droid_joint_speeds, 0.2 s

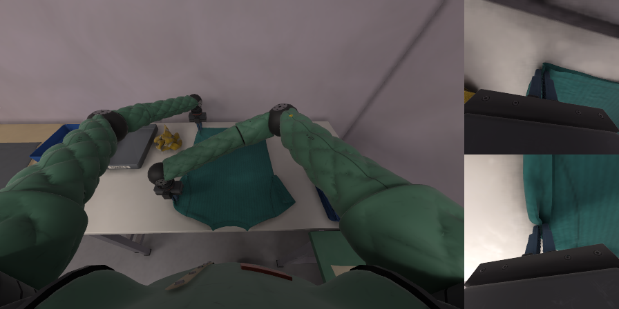R joints 77 -3 -111 102 72 -73 109, 475 279 17, 0 0 -100, 2 -100 0, 6. L joints 75 25 -95 54 84 -73 32, 998 229 14, 0 0 -100, 2 -100 0, 4. Torso joints 769. Base. Head 0 49. Camera 144 4 724, 65 0 -76, 0 -100 0

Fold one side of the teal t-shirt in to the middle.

[0.00, 0.02, -0.01, 0.03, -0.02, 0.00, 0.01, 0.94, -0.01, -0.01, 0.00, -0.01, -0.01, 0.00, 0.01, 0.95, 0.000, 0.000, 0.000, 0.00, 0.00, 0.00]
